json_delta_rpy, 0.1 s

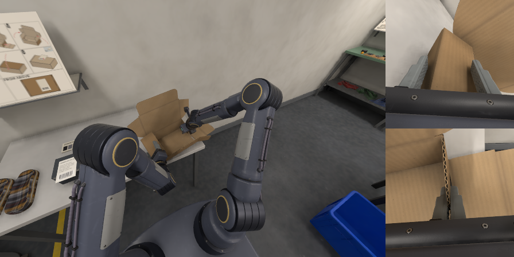R 565 -251 24, 50 4 -87, 8 -100 0, 2. L 481 -17 81, 98 3 -21, 17 -68 72, 66. Base. Camera 42 -36 664, 60 -30 -74, -45 -90 0

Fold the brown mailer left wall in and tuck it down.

{"right": {"position": {"x": -0.2, "y": 0.1, "z": -2.1}, "grip": 0.03}, "left": {"position": {"x": -0.4, "y": 0.1, "z": 0.3}}}
